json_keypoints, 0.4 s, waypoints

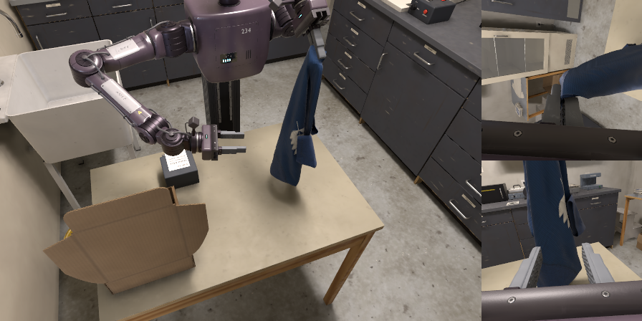R 505 -116 1059, 25 96 -9, 97 -25 -1, 50. L 531 88 1329, 76 1 -64, -64 0 -76, 3. Base. Camera 1176 -356 1759, -63 23 -74, 33 94 0
{"right": {"points": [475.3, -231.8, 1069.1, 471.5, -107.2, 1058.9, 539.5, -125.0, 1058.3]}, "left": {"points": [439.3, 87.2, 1406.2, 523.8, 87.9, 1320.3, 538.3, 88.0, 1337.6]}, "base": [0.0, 0.0, 0.000]}

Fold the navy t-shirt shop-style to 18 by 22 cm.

{"right": {"points": [475.2, -231.6, 1068.9, 471.3, -107.1, 1058.3, 539.3, -124.9, 1057.9]}, "left": {"points": [438.6, 88.0, 1405.9, 524.1, 88.7, 1321.1, 536.9, 88.7, 1336.4]}, "base": [-0.5, -0.7, 0.000]}
